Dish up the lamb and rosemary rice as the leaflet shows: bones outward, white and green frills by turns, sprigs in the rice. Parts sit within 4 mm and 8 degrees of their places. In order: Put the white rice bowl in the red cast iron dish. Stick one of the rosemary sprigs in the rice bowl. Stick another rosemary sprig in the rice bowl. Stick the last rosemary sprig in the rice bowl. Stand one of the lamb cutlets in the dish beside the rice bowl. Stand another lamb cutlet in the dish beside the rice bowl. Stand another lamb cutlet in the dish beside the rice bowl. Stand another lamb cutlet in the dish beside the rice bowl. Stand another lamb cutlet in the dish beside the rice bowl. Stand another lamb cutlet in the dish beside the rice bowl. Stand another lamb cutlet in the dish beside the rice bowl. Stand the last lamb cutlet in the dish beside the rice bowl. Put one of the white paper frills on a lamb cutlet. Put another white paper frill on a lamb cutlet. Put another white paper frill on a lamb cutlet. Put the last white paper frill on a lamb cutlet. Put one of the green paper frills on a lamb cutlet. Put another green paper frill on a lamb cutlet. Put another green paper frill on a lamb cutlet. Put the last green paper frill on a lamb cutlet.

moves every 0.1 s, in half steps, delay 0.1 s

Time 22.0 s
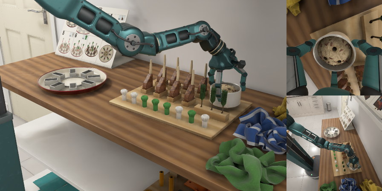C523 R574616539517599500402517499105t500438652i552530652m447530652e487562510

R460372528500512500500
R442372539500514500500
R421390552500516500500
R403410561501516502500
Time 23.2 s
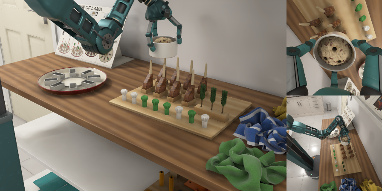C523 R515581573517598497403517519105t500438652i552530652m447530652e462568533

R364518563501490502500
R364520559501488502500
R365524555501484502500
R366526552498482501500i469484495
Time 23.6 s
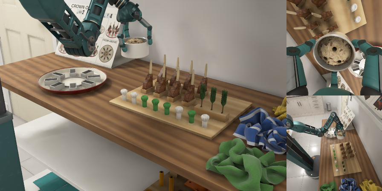C523 R488586586518598499402518511105t500438652i552530652m447530652e446572538

R365528550498482501500i469484495
R366530547500482500500i469484495
R365534544501482502500i469484495
R366536541501484502500i469484495
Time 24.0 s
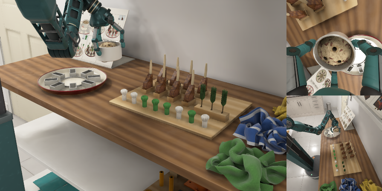C523 R460592596518598500402518498105t500438652i552530652m447530652e431574539

R366542537501488502500i469484495
R370550531501492502500i469484495
R389558524i469484495
R412562517i469484495
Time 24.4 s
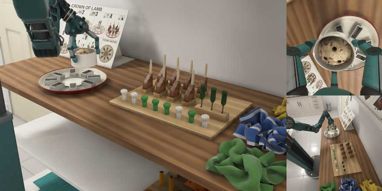C523 R433602603517598502402517491105t500438652i552530652m447530652e417573539

R448558509i469484495m532482495
R477546502i469484495m532482495
R496526500i469484495m532482495
Ri469484495m532482495
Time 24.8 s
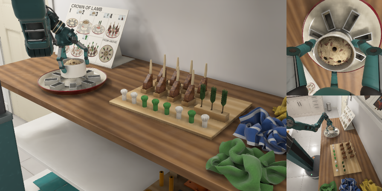C523 R424614605517598502402517491105t500438652i552530652m447530652e411573539

Ri469484495m532482495
Ri469484495m532482495
Ri469484495m532482495
Ri469484495m532482495
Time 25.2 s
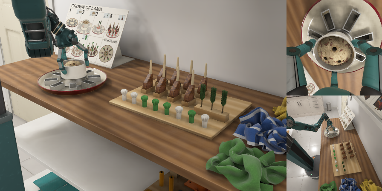C523 R424614605517599502402517490105t500438652i552530652m447530652e411573539

Ri469484495m532483495
Ri469484495
Ri469485495
Ri469485495
Ri468485495m532483495
Ri468485495m532483495
R499496498i468485495m532483495
R499500496503502503500i468485495m532483495
R496504495503504503500i468485495m532483495
R499508496i468485495m532483495
R499508498i468485495m532483495
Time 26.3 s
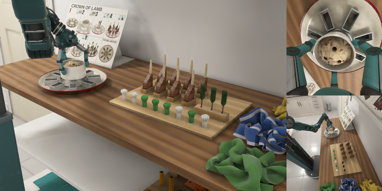C523 R423615605515599503402516492105t500438652i552530652m447530652e412574538

R500508500i468485495m532483495
R500508500i468485495m532483495
R500508500501500502500i468485495m532483495
R499510498i468485495m532483495
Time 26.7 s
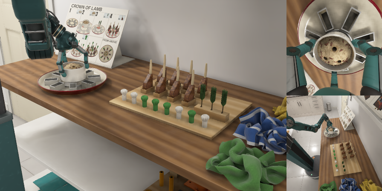C523 R423617605515599503402516492105t500438652i552530652m447530652e412574538

R499510498i468485495m532483495
R500508500i468485495m532483495
R500508500i468485495m532483495
R500508500i468485495m532483495
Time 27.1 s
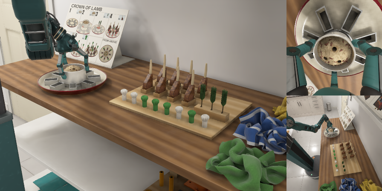C523 R423620605515599503401515492105t500438652i552530652m447530652e412574537

R499510498i468485495m532483495
R501508497i468485495m532483495
Ri468485495m532483495
Ri468486495m532483495
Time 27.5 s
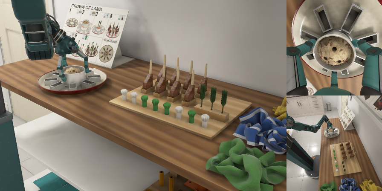C523 R423622604515599503401515492105t500438652i552530652m447530652e412574537

Ri468486495m532483495
Ri468486495m532483495
R502502499t500513500i482492499m518490499
Rt500501500i498499500m502499500
Rt500499500i501500500m499500500
Rt500498500i501501500m499501500
Rt500498500i501501500m499501500
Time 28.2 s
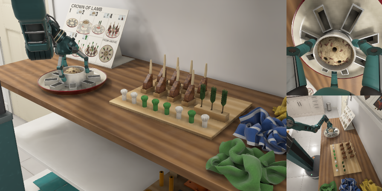C523 R423622604515599503401515492108t500437652i553531652m446531652e412574537

Rt500497500i502501500m499501500
R500500500t500494500i507504500m494503500
Rm494504500
Ri504502500m496502500
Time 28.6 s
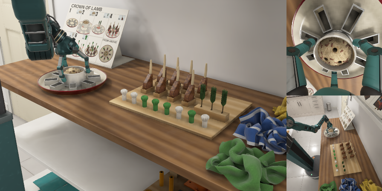C523 R423622604515599503401515492114t500434652i556532652m443533652e412575537

hold
Rm501500500
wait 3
R500482500t500503500i498499500m502499500
R500464500t500508500i493496500m507496500
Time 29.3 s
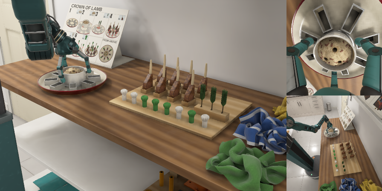C523 R423622604515599503401515492122t500430652i560535652m440535652e412575537

R500448500t500512500i489494500m510494500
R504442499t500510500i489494500m511494500
R519436493496494500500t500506500i489494500m499500500
R539436485490490497500t500504500i503502500m496502500
